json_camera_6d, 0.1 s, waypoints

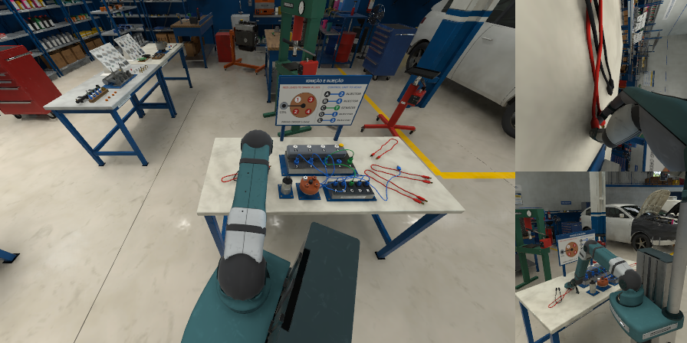R 57 -26 1146, 56 18 81, -60 -58 55, 3, tips 15 34 124, 16 59 125, 7 44 65. Base. Head -65 46. Camera 1626, 0 -69 -72
{"arm": {"position": [0.057, -0.026, 1.146], "rotation": [-0.567, 0.795, 0.217, -0.603, -0.580, 0.548], "gripper": 0.003, "thumb": [0.015, 0.034, 0.124], "index": [0.016, 0.059, 0.125], "middle": [0.007, 0.044, 0.065]}, "base": [0.000, 0.000, 0.000], "head": [-1.130, 0.810]}

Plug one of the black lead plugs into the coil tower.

{"arm": {"position": [0.056, -0.024, 1.150], "rotation": [-0.497, 0.824, 0.270, -0.637, -0.558, 0.531], "gripper": 0.000, "thumb": [0.016, 0.043, 0.121], "index": [0.018, 0.050, 0.122], "middle": [0.007, 0.044, 0.063]}, "base": [0.000, 0.000, 0.000], "head": [-1.131, 0.810]}
